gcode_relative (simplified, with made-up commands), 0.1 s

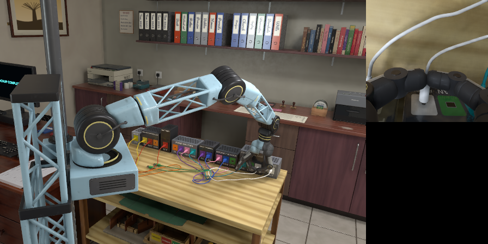R 871 242 843, -10 5 -99, -75 65 11, 0, tips 0 -12 159, 30 95 176, 0 9 161, -30 96 176. Base. Camera -4 -986 1565, 33 89 -31, 94 -34 4

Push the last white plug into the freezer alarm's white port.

G91 G1 X1.3 Y2.6 Z0.1
